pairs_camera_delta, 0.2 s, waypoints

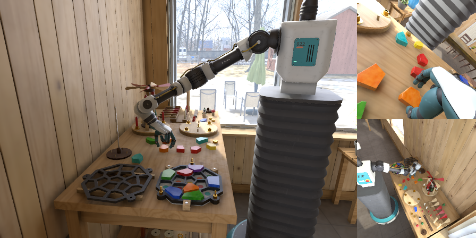R -72 133 1145, 1 96 28, 99 3 -13, 51, tips 15 14 124, 24 81 126, 6 80 125, -10 40 66, -21 40 59. Base. Camera 489, 0 -96 -29

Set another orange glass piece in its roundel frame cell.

position x=+0 y=+6 z=+2 rotation rx=+0.1 ry=-0.1 rz=+0.1 grip=-8 thumb thumb_x=+0 thumb_y=+3 thumb_z=+0 index index_x=+0 index_y=-5 index_z=+0 middle middle_x=+0 middle_y=-5 middle_z=+0 ring ring_x=+0 ring_y=+0 ring_z=+0 little little_x=+0 little_y=+0 little_z=+0 | base forward=+0 left=+0 turn_left=+0.0
